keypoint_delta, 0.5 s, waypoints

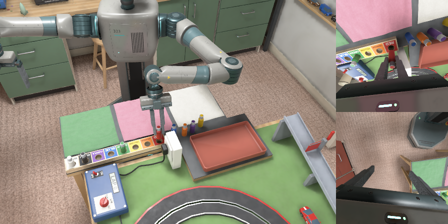R -675 898 950, 0 100 0, 100 0 4, 128. L -27 1031 804, 9 91 -41, 98 0 22, 25. Camera 1130, 1 75 66, 100 -1 0

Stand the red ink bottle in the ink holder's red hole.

R500500500 L500518500496500499504500501
